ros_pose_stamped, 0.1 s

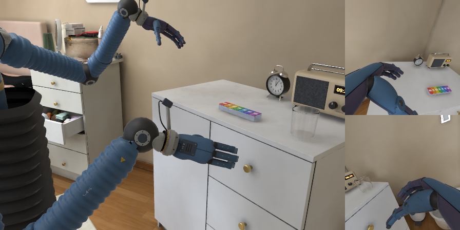R 724 -413 221, 78 44 -45, 51 -86 5, 58, tips 15 1 143, 23 74 142, 6 75 142, -10 75 137. L 747 163 446, 32 -67 -67, -87 -49 7, 116, tips 15 27 139, 23 -111 142, 6 -111 142, -11 -111 137. Camera 384 -1106 593, 26 90 -33, 96 -28 0
right_pose: {position: {x: 0.7238, y: -0.4132, z: 0.2210}, orientation: {x: -0.817, y: -0.241, z: -0.510, w: 0.118}}
right_gripper: {position: 0.0580}
right_thumb: {thumb_x: 0.0150, thumb_y: 0.0014, thumb_z: 0.1431}
right_index: {index_x: 0.0229, index_y: 0.0742, index_z: 0.1423}
right_middle: {middle_x: 0.0059, middle_y: 0.0745, middle_z: 0.1421}
right_ring: {ring_x: -0.0104, ring_y: 0.0755, ring_z: 0.1375}
left_pose: {position: {x: 0.7467, y: 0.1630, z: 0.4464}, orientation: {x: 0.797, y: -0.447, z: 0.333, w: 0.231}}
left_gripper: {position: 0.1162}
left_thumb: {thumb_x: 0.0151, thumb_y: 0.0268, thumb_z: 0.1388}
left_index: {index_x: 0.0231, index_y: -0.1109, index_z: 0.1422}
left_middle: {middle_x: 0.0060, middle_y: -0.1108, middle_z: 0.1421}
left_ring: {ring_x: -0.0105, ring_y: -0.1115, ring_z: 0.1375}

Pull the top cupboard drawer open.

right_pose: {position: {x: 0.7512, y: -0.3788, z: 0.1836}, orientation: {x: -0.822, y: -0.212, z: -0.517, w: 0.109}}
right_gripper: {position: 0.0517}
right_thumb: {thumb_x: 0.0150, thumb_y: 0.0054, thumb_z: 0.1431}
right_index: {index_x: 0.0230, index_y: 0.0731, index_z: 0.1423}
right_middle: {middle_x: 0.0059, middle_y: 0.0727, middle_z: 0.1421}
right_ring: {ring_x: -0.0104, ring_y: 0.0737, ring_z: 0.1374}
left_pose: {position: {x: 0.7467, y: 0.1632, z: 0.4464}, orientation: {x: 0.797, y: -0.447, z: 0.334, w: 0.231}}
